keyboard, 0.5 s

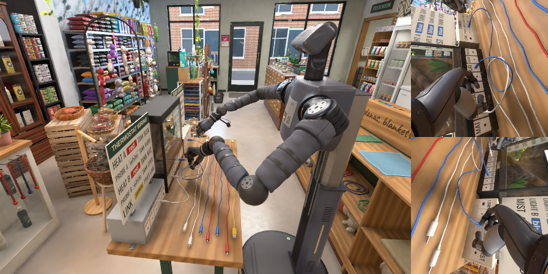R -41 567 1284, -55 78 30, -49 0 -87, 7, tips 18 31 106, 18 63 108, 7 44 74, -10 40 63, -22 39 58. L -86 567 890, -60 78 -18, 28 0 -96, 8, tips 18 -31 106, 18 -63 108, 6 -43 74, -10 -40 64, -21 -38 58. Base. Camera 1526, 0 41 91, 100 0 0

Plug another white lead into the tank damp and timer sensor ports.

R> d14 f4 w16 e19 x1 ring 0 0 2 L> d2 f4 s91 q19 ring 0 0 2
